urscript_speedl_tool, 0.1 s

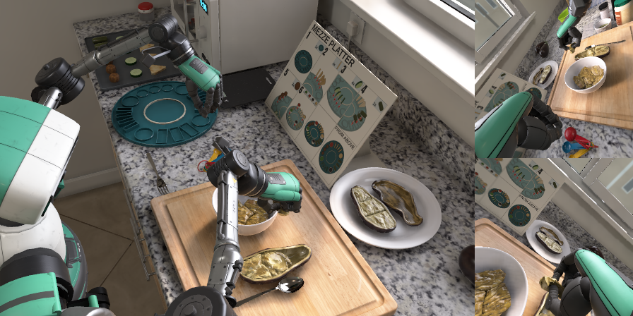R 96 827 742, 12 99 5, 92 -13 37, 0, tips 17 37 106, 19 53 108, 6 44 70, -10 41 63, -22 39 57. L -84 763 1011, 1 100 -1, -89 1 45, 0, tips 15 -41 124, 21 -51 126, 4 -50 125, -12 -51 122, -28 -53 109. Base. Camera 973, 0 67 74, 100 0 0

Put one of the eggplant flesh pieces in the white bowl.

speedl(in_tool([0.159, -0.042, 0.001, 0.00, 0.00, 0.00]), a=5) # right
rq_move(255) # right
set_thumb([0.000, 0.000, 0.000]) # right
set_index([0.000, 0.000, 0.000]) # right
set_middle([0.000, 0.000, 0.000]) # right
set_ring([0.000, 0.000, 0.000]) # right
set_little([0.000, 0.000, 0.000]) # right
speedl(in_tool([0.000, 0.000, 0.000, 0.00, 0.00, 0.00]), a=5) # left
rq_move(255) # left
set_thumb([0.000, 0.000, 0.000]) # left
set_index([0.000, 0.000, 0.000]) # left
set_middle([0.000, 0.000, 0.000]) # left
set_ring([0.000, 0.000, 0.000]) # left
set_little([0.000, 0.000, 0.000]) # left
set_base([0.000, 0.000, 0.00])
